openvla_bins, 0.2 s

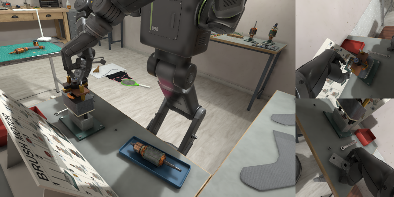R -334 -10 908, -7 85 52, -24 49 -84, 18, tips 17 24 107, 17 68 108, 7 45 62, -10 43 56, -22 42 51. L -221 -80 576, -7 85 52, 96 -8 26, 15, tips 15 -26 124, 15 -68 125, 6 -44 74, -10 -40 66, -22 -39 59. Base. Camera 1303, 6 -85 -52

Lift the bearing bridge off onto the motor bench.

128 128 128 128 128 128 7 128 128 128 128 128 128 128 128 128 128 128 128 128 128 128 128 128 128 128 128 128 39 128 128 128 128 128 128 128 128 128 128 128 128 128 128 128 128 128 128
